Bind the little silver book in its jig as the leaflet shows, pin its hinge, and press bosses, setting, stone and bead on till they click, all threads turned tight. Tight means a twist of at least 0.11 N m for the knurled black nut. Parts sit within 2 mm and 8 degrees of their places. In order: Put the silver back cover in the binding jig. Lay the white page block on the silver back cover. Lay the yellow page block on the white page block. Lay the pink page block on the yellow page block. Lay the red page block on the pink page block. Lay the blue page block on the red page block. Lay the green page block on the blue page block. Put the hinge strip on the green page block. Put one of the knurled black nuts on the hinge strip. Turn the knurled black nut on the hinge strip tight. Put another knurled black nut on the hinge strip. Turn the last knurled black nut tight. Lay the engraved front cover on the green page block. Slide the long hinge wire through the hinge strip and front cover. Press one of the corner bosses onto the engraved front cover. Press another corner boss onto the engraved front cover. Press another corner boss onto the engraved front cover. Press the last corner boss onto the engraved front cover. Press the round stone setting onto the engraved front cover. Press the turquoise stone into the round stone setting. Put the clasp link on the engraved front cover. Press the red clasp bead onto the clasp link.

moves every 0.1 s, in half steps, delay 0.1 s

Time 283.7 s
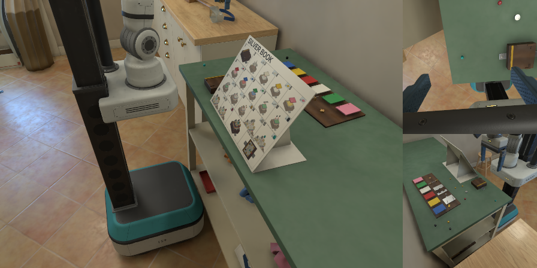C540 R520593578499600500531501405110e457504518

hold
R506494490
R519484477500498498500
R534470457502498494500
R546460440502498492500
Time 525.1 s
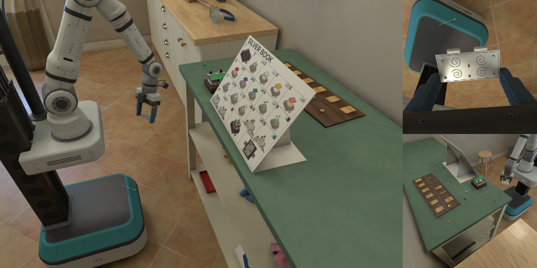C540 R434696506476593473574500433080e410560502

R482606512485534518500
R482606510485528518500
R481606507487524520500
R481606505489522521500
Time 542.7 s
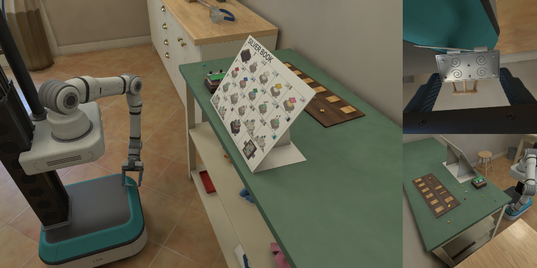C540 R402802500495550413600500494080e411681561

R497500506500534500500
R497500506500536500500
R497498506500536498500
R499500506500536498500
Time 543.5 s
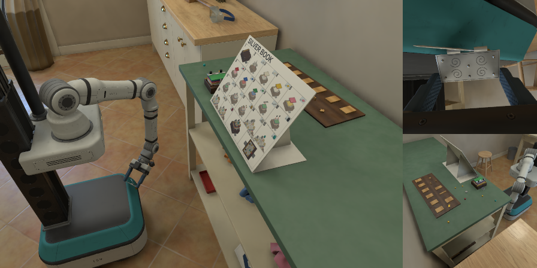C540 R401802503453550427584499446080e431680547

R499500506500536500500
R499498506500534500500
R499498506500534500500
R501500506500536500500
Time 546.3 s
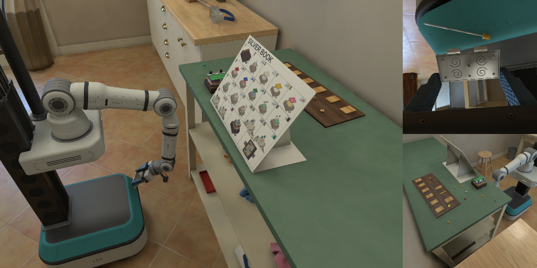C540 R408795510418557506492500400080e459669507

R563468523503460466500
R561470523505464466500
R552476519506470473500
R538480516505476480500
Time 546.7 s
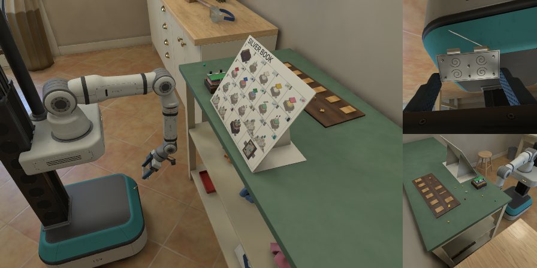C540 R420789514435575487520500402080e456652520

R523488509504486488500
R512494504501494494500
R504498501500498498500
hold
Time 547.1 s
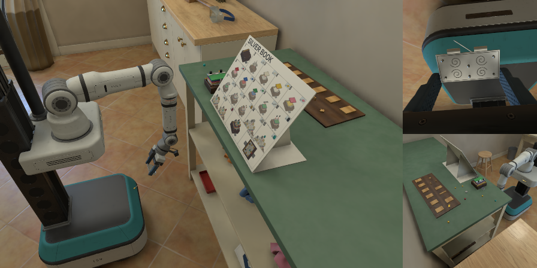C540 R426786516445582482531500405080e454646524

hold
R500474498500498502500
R501446496
R505416495499494504500
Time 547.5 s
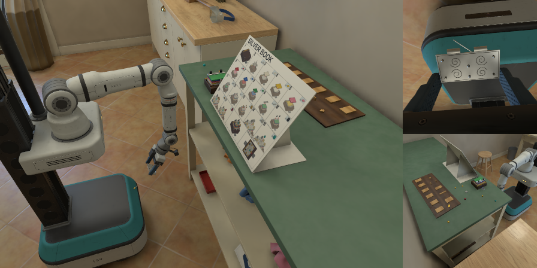C540 R426784516445581482532500405080e454644525

R505396491497492506500
R509384491497490504500
R507382491498488502500
R509384491500486502500
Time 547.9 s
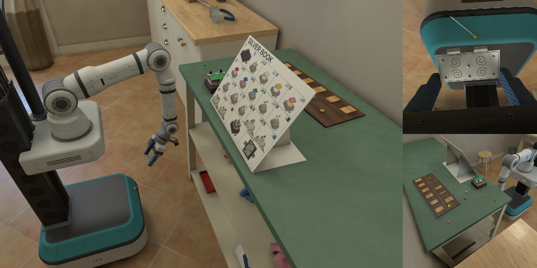C540 R427764514444580478537500407080e452625523

R512384490500484500500
R514384490501484496500
R513384492503482494500
R513386492505478493500
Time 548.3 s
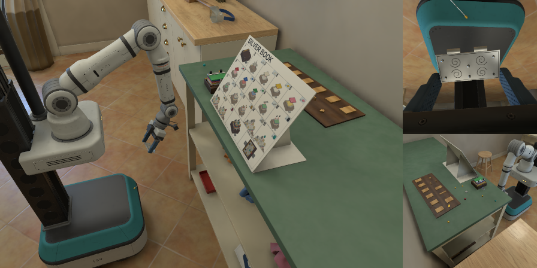C540 R429739512448581473547500411080e444601520

R516386490505476491500
R518386490508474489500
R521386493510472487500
R523386493512470486500
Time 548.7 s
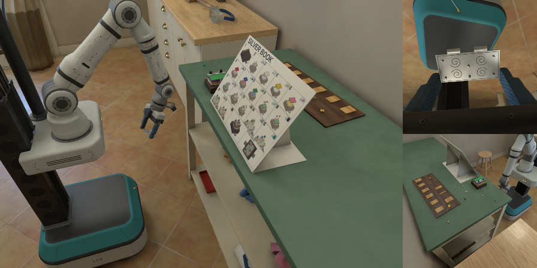C540 R432715510459586469561500421080e429578513

R523386495514468484500
R527388496516466484500
R531388496518466486500
R535390499518464488500
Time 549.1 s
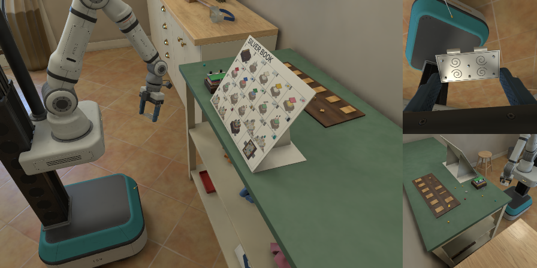C540 R437691509477593471578500437080e407559502

R536390499518462488500
R542390502518460490500
R548392505517460492500
R553396508515458496500
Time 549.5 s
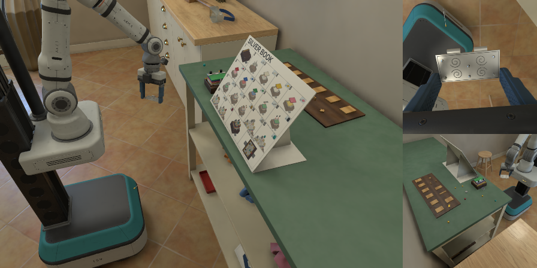C540 R445668509492598481592500461080e388550490

R557400508515456496500
R567406512512456498500
R579416513512458498500
R593436517510462499500
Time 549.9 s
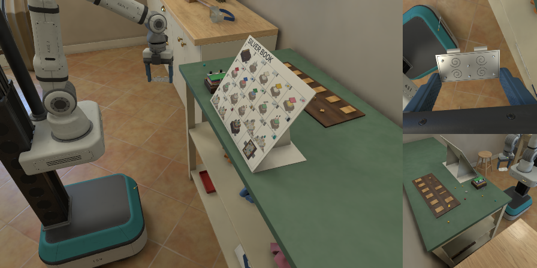C540 R457646511499600491600500492080e381548485

R602452519510468501500
R608470521508474501500
R612484522506478501500
R612498522504482501500
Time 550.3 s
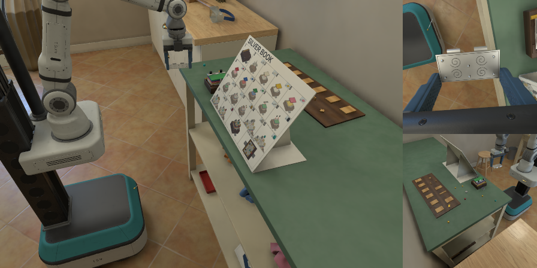C540 R478635515500600498599501517080e394551488

R614508522502486498500
R612514522502488498500
R608520521502492498500
R592530519502494498500
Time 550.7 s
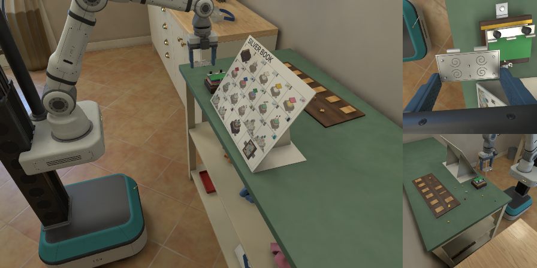C540 R502636520499600500596501528080e415561494

R571536514
R539536508
R514532504500500500500
R500518502
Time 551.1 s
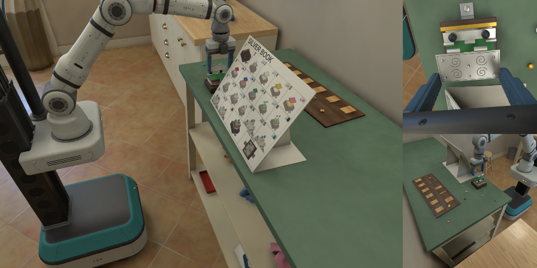C540 R517643523500600501595500531080e429572497

R500508500
R500502500
hold
hold
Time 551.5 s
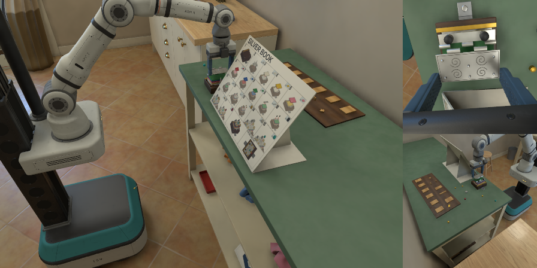C540 R518645523499600501595500531080e430573498

hold
R498512500
R498524498498500498500
R500526498
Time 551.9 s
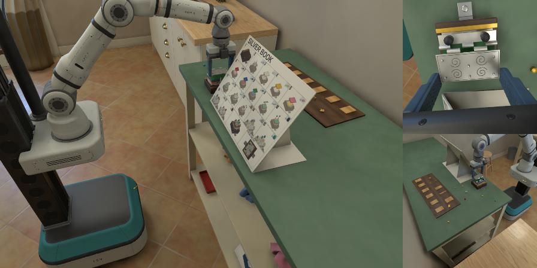C540 R518647523500600501595500531080e430573498

R498518500
R500510500
R500504500
hold
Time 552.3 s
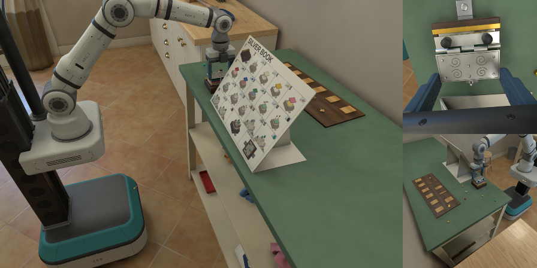C540 R518651523500600500595500531080e430573498

hold
R502502500
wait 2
R498500500
R498502500
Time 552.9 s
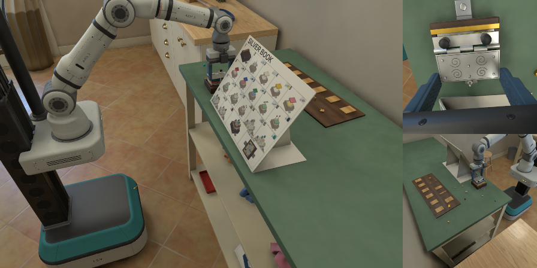C540 R518651523500600500595500531080e431574498

R498504500
R500504502
hold
hold
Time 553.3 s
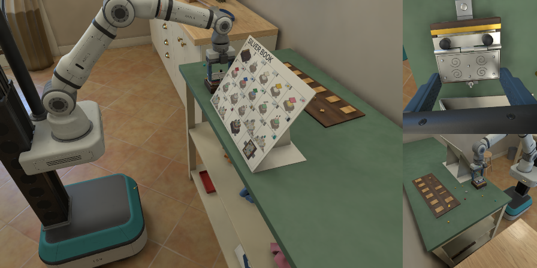C540 R518652523500600500595500531080e431574498

hold
hold
R498500498500500500510
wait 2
R500500500
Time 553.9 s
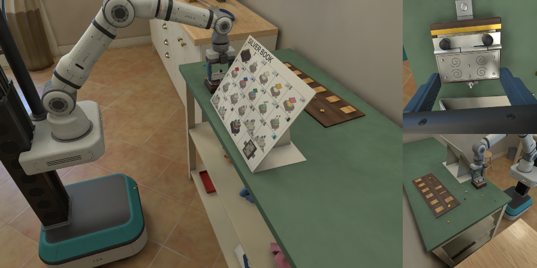C540 R518652523500600500595500531085e431574498

R500496500
R500478500
R496456499498500500496
R480440495498502500500
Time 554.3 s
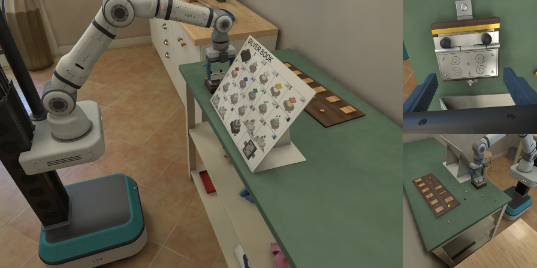C540 R518649523500600500595500531090e431573498

R461434492500504500488
R433440487502510500500
R410452481500514500490
R396462477500514500500
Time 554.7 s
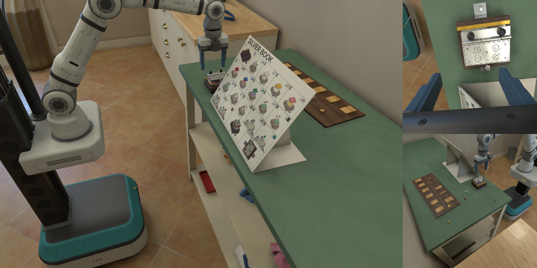C540 R507637521501600500597499526074e422566496

R392470477500514502491
R390482476500516502500
R390492478498518500491
R390506480496520501500
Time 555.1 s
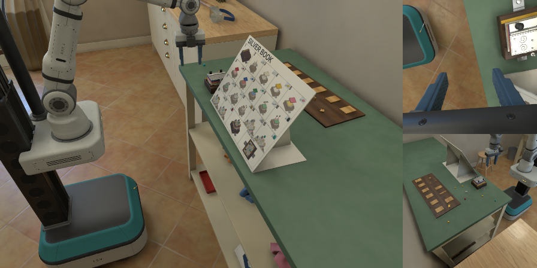C540 R484632516501600499599499515056e401554490

R391522483494522501492
R399542486492524501500
R405556487490524501494
R416572492488526502500
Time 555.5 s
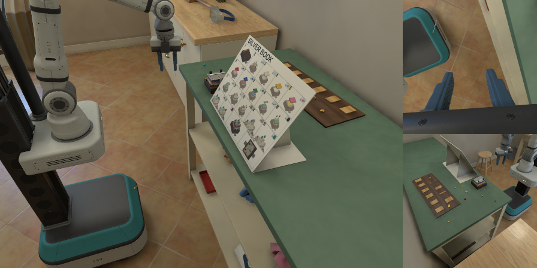C540 R462638512501600494600499498040e382548485

R426582496487526504496
R434590499487524504500
R439596500487522504497
R447600501487520506500
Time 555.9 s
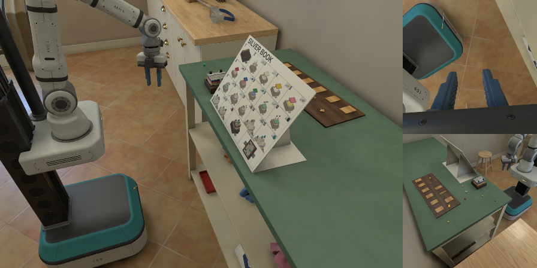C540 R447656511497599485598500480031e379548485

R451602501489518509497
R455604502493516509500
R457604502493514509500
R461606503494514511500
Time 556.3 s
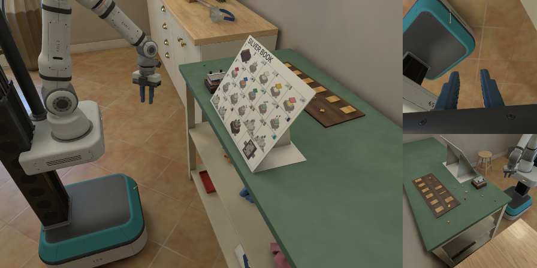C540 R437678511489597478594503467028e389551493

R463608503494512511500
R467608503496510512500
R469608504498508512500
R473608504498508514500
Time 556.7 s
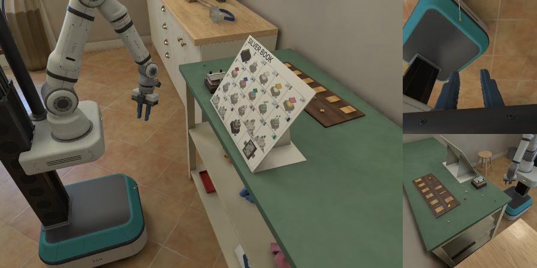C540 R429701512479594475591510459028e407560505

R475608505498506514500
R475610505500506512500
R475610503503506510500
R477608503503506510500
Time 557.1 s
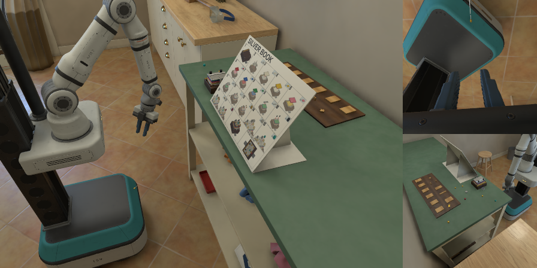C540 R424724513468592475587518455028e426577517

R479608503503506508500
R477610503505506509500
R478610501507504507500
R480610501507504507500
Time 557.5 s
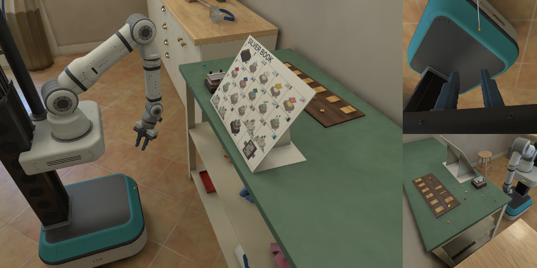C540 R419748513461589479584525452028e441600525

R480610501509504505500
R480610499509504505500
R480610499511504506500
R482610499512504504500
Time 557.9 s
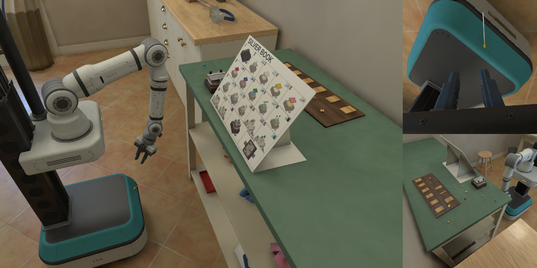C540 R415771514456588485581532451028e450625528

R482608499512504504500
R484602498512502502500
R486592498512502502500
R490570499510502501500
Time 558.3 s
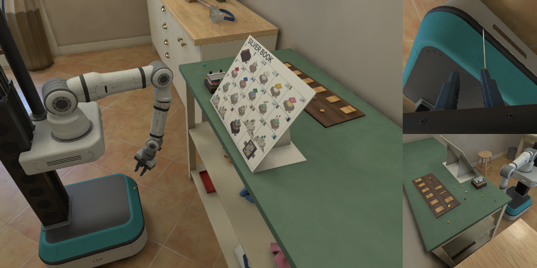C540 R412794514453588493579538452028e454649525

R494548499508502501500
R496526499
R498512500
hold
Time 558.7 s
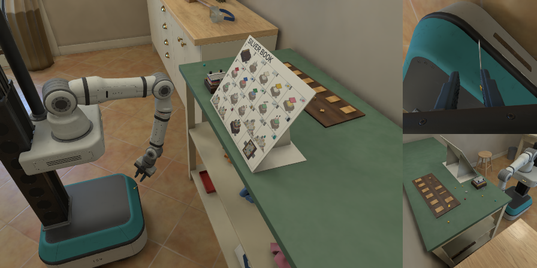C540 R410803513452588498578541453028e454661522

hold
hold
R511512508506502501492
R518524515512504502487
R518532515514504502500
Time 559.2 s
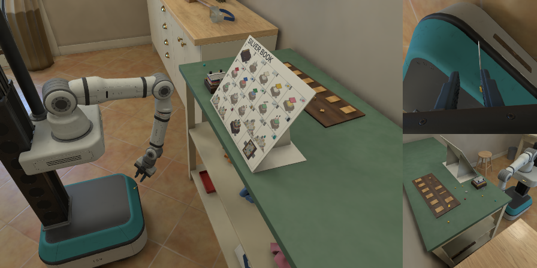C540 R411804514452588500578542453028e455662521

R512532514512504500500
R503528508
R495520503
R494512501
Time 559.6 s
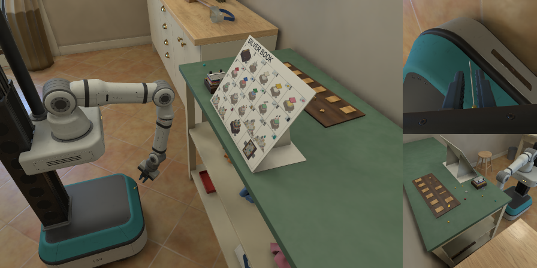C540 R414811517452587508576546455015e455668518

R496508501
hold
hold
hold
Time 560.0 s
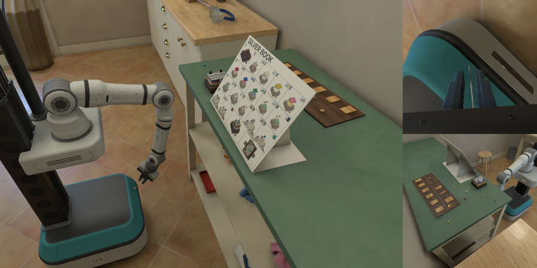C540 R413813517452587508577546455015e454670518

R500500500500500500485
hold
hold
hold
hold
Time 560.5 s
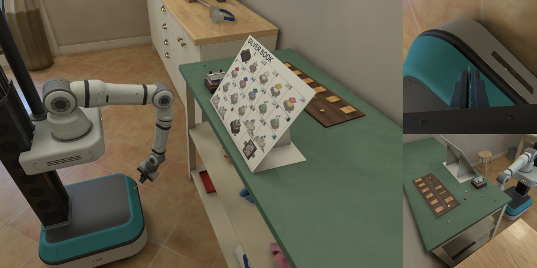C540 R413813517452587508577546455002e454671518

hold
R502492500
R504480499498502502500
R508464497492502501500
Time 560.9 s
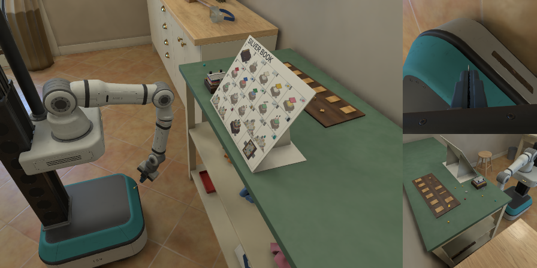C540 R413812517452587508576546455001e454670518

R517450496482504499500
R519450497480504499500
R516462498484504500500
R508476497488502500500
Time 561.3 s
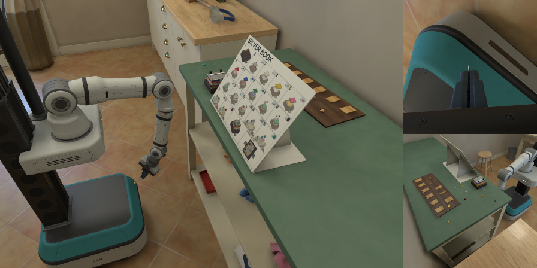C540 R416802516452588499575540448001e455660521

hold
hold
hold
hold
R502474502498502500500
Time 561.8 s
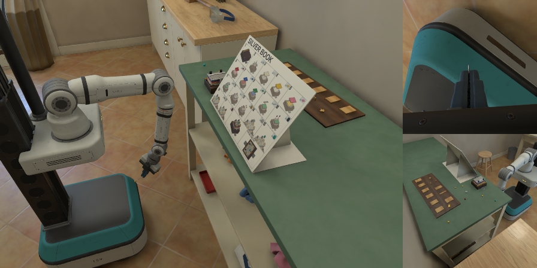C540 R417800516452588496575538446001e454657523

R507446505494506497500
R511416506489508494500
R513398506487510492500
R515386508487510492500
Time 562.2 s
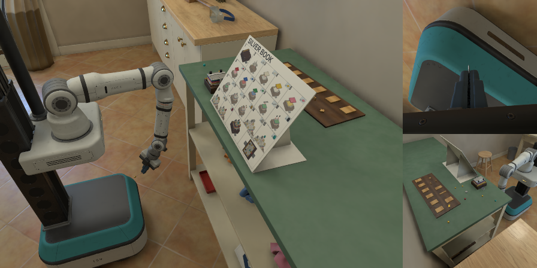C540 R418790517454588494573534441001e454647525

R515384508487510492500
R515384508487510492500
R515384508489510492500
R515384508491512493500
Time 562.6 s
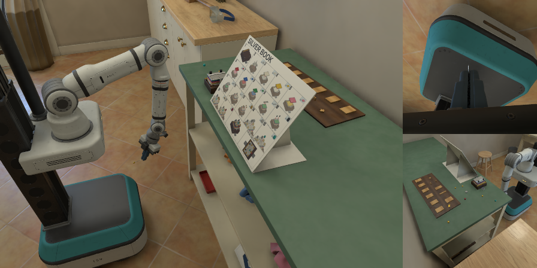C540 R421766518459591489571524433001e449621527

R515384508491512493500
R517384508491510493500
R517384508493510493500
R517384508495512491500
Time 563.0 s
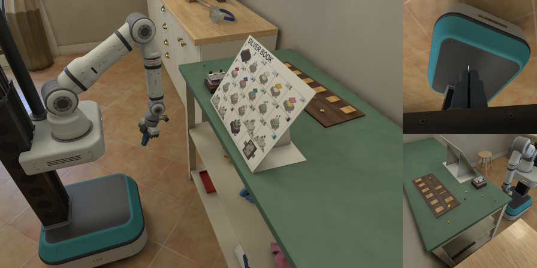C540 R424742520464592486566515427001e439596524

R519384509497512490500
R521384511499512490500
R521384511499512490500
R521384511499512490500
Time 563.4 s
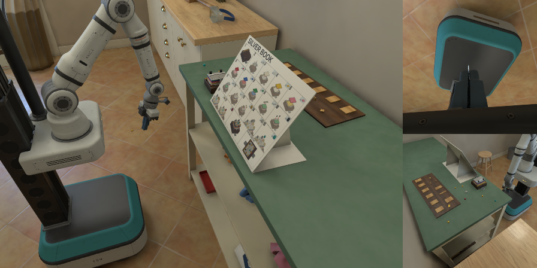C540 R428717522470594487560509421001e423574515

R523384511499512490500
R526384514499514490500
R530386516500514488500
R534386519502512488500
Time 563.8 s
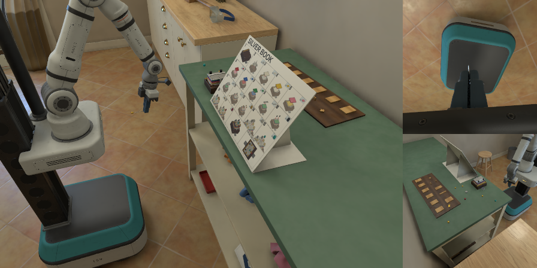C540 R433693524476597490553504415001e405558504

R536388519502512488500
R541390522502512488500
R547392525502512488500
R553394528504512488500
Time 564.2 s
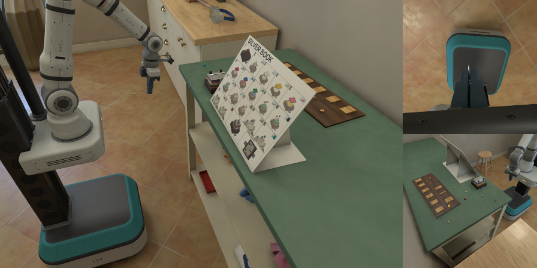C540 R440670528485599493546501411001e390551495

R558400530506512489500
R569412538506512489500
R582428546504510488500
R594450552503508490500
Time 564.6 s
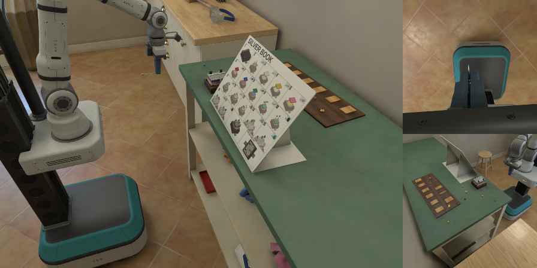C540 R452649535493600497538500407001e386550492

R601472557503506492500
R605490559503506494500
R603504559
R603516557501502496500
